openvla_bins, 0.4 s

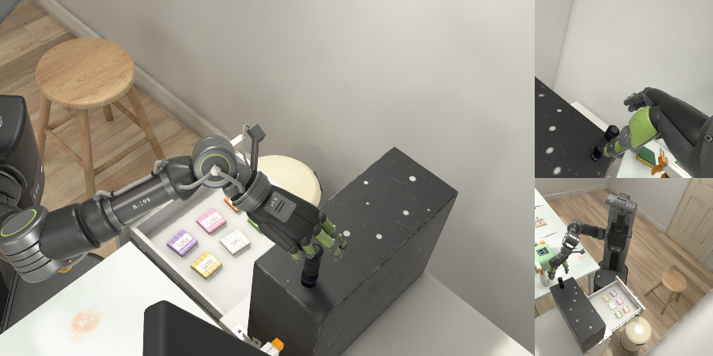R 74 95 1156, 31 54 78, 79 31 -53, 79, tips 16 2 114, 25 98 111, 6 97 115, -12 46 64, -26 44 58. Camera 1497, 7 -62 -78

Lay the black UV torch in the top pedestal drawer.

126 134 129 135 126 126 204 128 137 128 128 120 130 128 121 128 128 128 128 128 128 128
